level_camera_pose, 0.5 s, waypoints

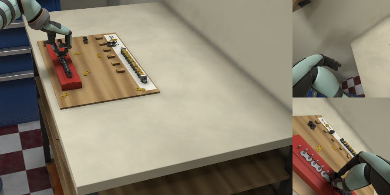R -232 540 1085, 2 100 0, 94 -2 35, 0, tips 13 31 105, 13 49 106, 5 37 56. L -416 251 1426, 0 100 0, -73 0 -69, 81, tips 13 10 103, 18 -89 104, 3 -90 105. Camera 1426, 2 54 84, 100 -4 0
R442635521502600500594498535000t500500500i500500500m500500500 L396563607500600500427500431081t500500500i500500500m500500500

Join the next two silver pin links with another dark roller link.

R442639521t500506498i501493498
